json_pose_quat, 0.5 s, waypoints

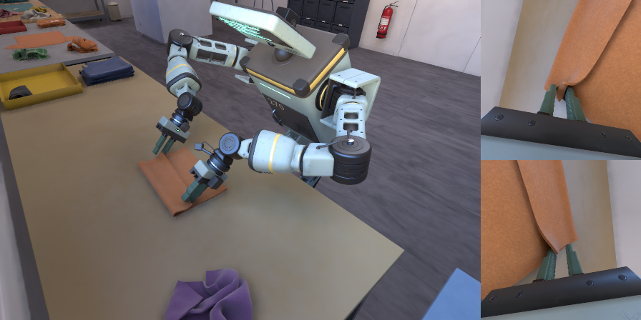R 637 -109 31, 72 5 -69, 69 -6 72, 20. L 660 161 30, 72 -14 -68, -70 -16 -70, 20. Base. Camera 884 720 626, -47 -63 -61, -80 60 0
{"right": {"position": [0.637, -0.109, 0.031], "rotation": [0.253, 0.661, 0.639, 0.303], "gripper": 0.020}, "left": {"position": [0.660, 0.161, 0.030], "rotation": [0.208, -0.680, 0.616, -0.340], "gripper": 0.020}, "base": [0.000, 0.000, 0.000]}

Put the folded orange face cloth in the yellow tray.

{"right": {"position": [0.614, -0.108, 0.038], "rotation": [0.253, 0.661, 0.639, 0.302]}, "left": {"position": [0.636, 0.162, 0.036], "rotation": [0.208, -0.680, 0.616, -0.341]}}
